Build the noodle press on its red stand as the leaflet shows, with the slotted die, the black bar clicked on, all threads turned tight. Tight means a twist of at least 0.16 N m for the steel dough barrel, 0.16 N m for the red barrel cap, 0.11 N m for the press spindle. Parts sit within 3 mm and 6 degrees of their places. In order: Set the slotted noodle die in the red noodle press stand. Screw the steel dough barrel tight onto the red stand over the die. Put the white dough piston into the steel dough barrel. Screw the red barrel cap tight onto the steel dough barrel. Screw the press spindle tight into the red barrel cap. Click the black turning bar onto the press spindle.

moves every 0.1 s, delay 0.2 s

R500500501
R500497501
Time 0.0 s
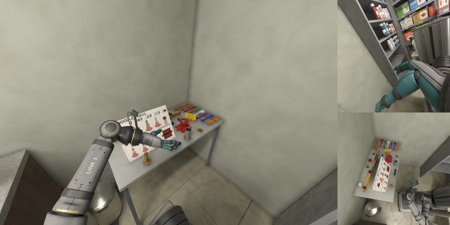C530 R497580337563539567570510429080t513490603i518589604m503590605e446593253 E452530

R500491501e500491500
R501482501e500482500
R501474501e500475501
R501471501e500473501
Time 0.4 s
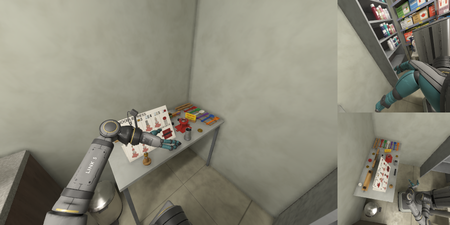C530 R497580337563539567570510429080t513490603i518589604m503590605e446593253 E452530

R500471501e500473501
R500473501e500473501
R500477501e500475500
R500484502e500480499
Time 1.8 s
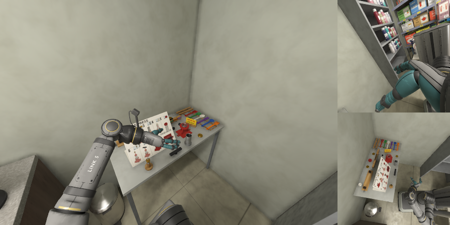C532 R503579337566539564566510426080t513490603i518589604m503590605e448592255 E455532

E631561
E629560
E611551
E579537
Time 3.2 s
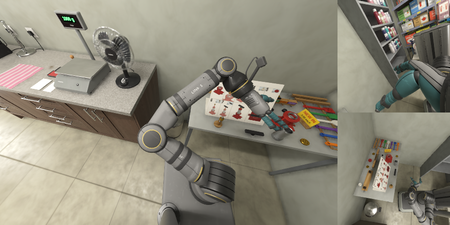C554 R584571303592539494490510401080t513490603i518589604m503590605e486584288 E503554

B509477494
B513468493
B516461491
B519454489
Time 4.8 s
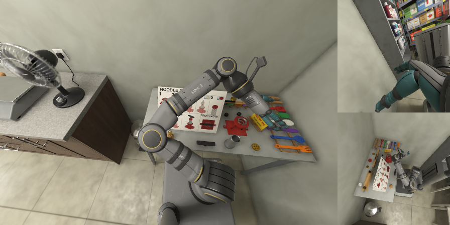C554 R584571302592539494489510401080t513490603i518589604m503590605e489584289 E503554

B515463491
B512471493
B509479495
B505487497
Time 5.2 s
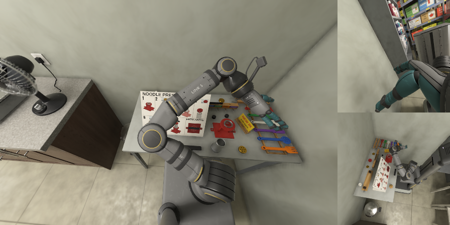C554 R584571302592539494489510401080t513490603i518589604m503590605e487584289 E503554

hold
hold
hold
hold
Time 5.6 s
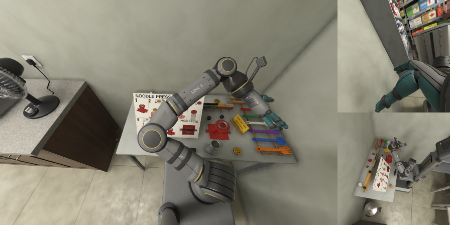C554 R584571302592539494489510401080t513490603i518589604m503590605e485584288 E503554

hold
hold
R501500501500499501500
R501500504500497503500
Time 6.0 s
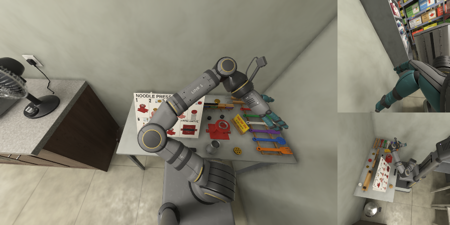C554 R584571302592539494490510401080t513490603i518589604m503590605e486584288 E503554

R502500507499493507500
R502499511498489511500e501489492
R501499514498484514500e502486489
R501498517497480517500e503482486
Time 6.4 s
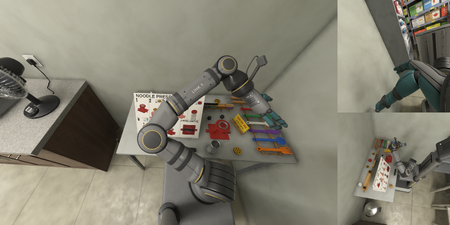C554 R584571305589546501497508400080t513490603i518589604m503590605e486581286 E503554

R500498521496476519500e506476481
R499497524495471521500e509473479
R497496527494466522500e512471476
R495493528494462523500e516469475
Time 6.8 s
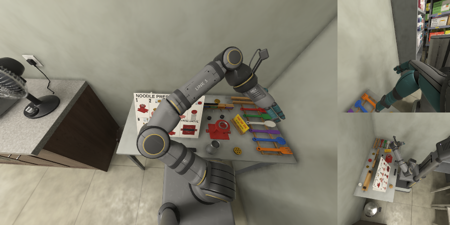C554 R583571313572566522524506403080t513490603i518589604m503590605e488573280 E503554

R494491530493457522500e520468474
R494489530493453521500e525467474
R494488530493449519500e531467474
R494487530494446516500e536468475
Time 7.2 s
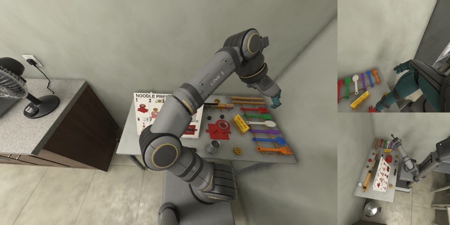C554 R579569325531585543569511428080t513490603i518589604m503590605e496561271 E503554

R495486530495443513500e541470478
R498486529497441510500e546473482
R502488528499440507500e551476487
R506491528502440503500
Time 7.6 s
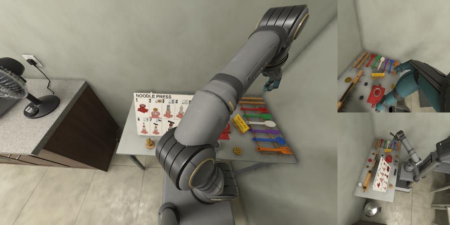C554 R575564335483589541597523489080t513490603i518589604m503590605e510550263 E503554

R509495530505441500500
R512500532508442497500
R515507534510444494500
R518514537512447492500
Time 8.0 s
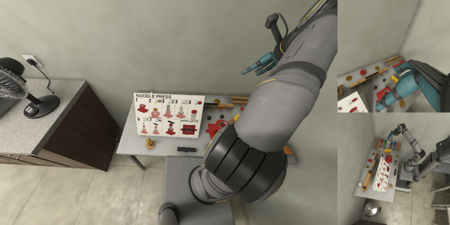C554 R576562345457588521576524560080t513490603i518589604m503590605e531544262 E503554

R518522540514450490500
R517529543516453488500e548510528
R515536545518457487500e541515533
R511543547518460485500e535519536
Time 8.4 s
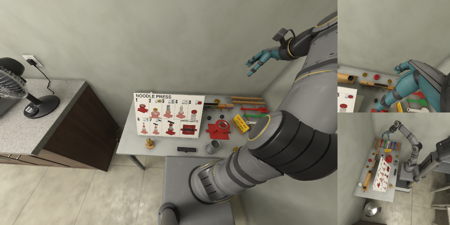C554 R583569359459591507524504597080t513490603i518589604m503590605e552545270 E503554

R508548547518463484500e531523537
R504551546518466484500e526525538
R500554545517469484500e520527538
R496555542517471484500e515528537
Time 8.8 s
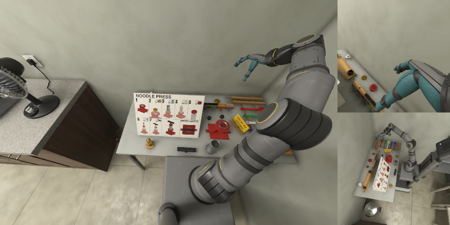C554 R586586377472595511474482595080t513490603i518589604m503590605e564553284 E503554

R493555539516473484500e510528535
R490553535515476485500e506528532
R488550532514478486500e503527529
R487547527513481487500e501525525
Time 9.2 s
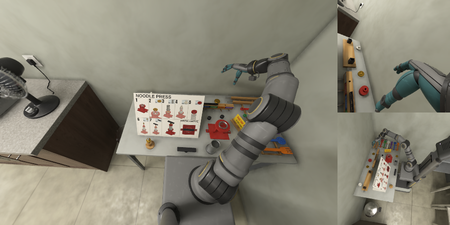C554 R584607392485596523438473574080t513490603i518589604m503590605e568564298 E503554

R487542523511483488500e499523522
R487537519509485490500e498521517
R488531515508487491500e497517515
R490525512507490493500e497514511
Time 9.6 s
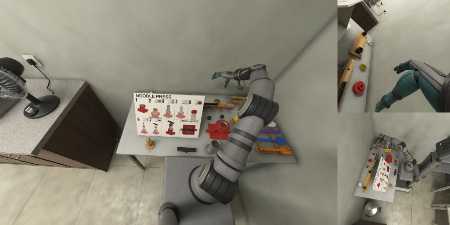C554 R579623401493594534419474553080t513490603i518589604m503590605e568573306 E503554

R492518508505493495500e497510508
R496511505503496497500
R498505502
R499501501501499499500
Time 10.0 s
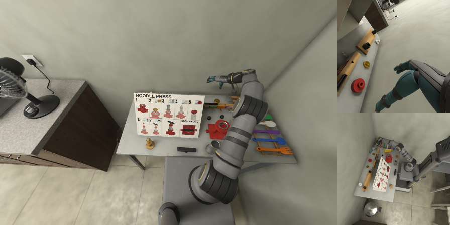C554 R576631405496591540413477543080t513490603i518589604m503590605e567578310 E503554

hold
hold
hold
B500498500
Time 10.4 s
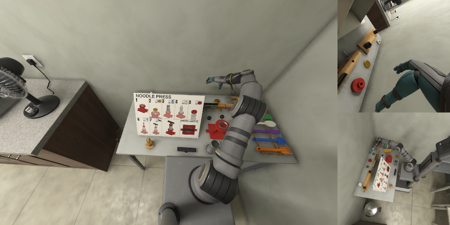C554 R576631406496591541412477542080t513490603i518589604m503590605e567578310 E503554

B502491500
B506478500
B509464501
B511452501
B513445501
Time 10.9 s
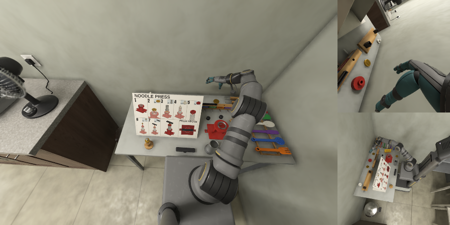C554 R577631406496591541412478542080t513490603i518589604m503590605e571578311 E503554

R501500500 B514442501
B514443501
B513447501
B511454500
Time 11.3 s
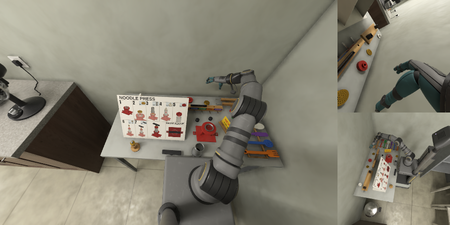C554 R576631405496591541412477542080t513490603i518589604m503590605e570578310 E503554

B508465500
B505479500
hold
hold
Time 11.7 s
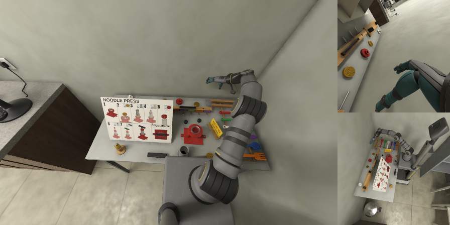C554 R576631405496591541412477542080t513490603i518589604m503590605e567578310 E503554

hold
hold
hold
hold
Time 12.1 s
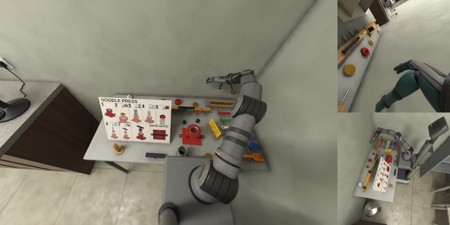C554 R576631405496591541412477542080t513490603i518589604m503590605e568578310 E503554

hold
R499501500
R489509502498499499500
R468525506495497497500e492504506
R438544510492494494500e486507511
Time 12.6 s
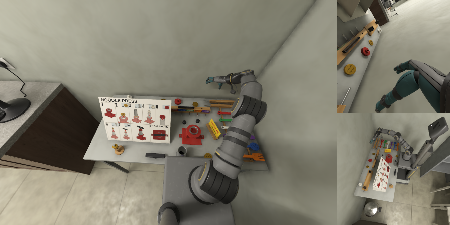C554 R575632406496591541412478542080t513490603i518589604m503590605e567578310 E503554

R407558510492490490500e479509514
R381561505495486487500e472509516
R363553497501482487500e468509516
R357537490508479489500e468509514
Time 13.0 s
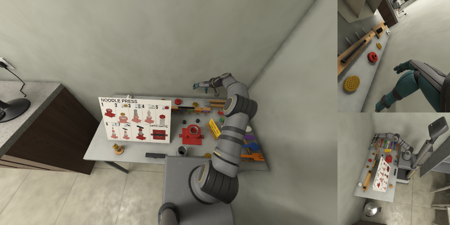C554 R545652408503595532406492533080t513490603i518589604m503590605e560581315 E503554

R365520484512479493500e471509511
R388506482513483498500e477507507
R424498484511488501500e486504504
R462497490
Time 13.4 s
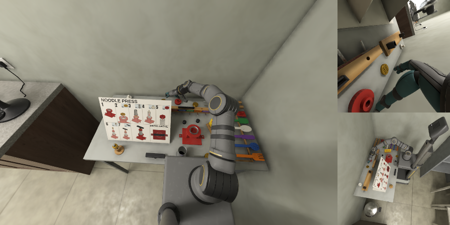C554 R495662404503590544400500508080t513490603i518589604m503590605e549584319 E503554

hold
hold
hold
hold
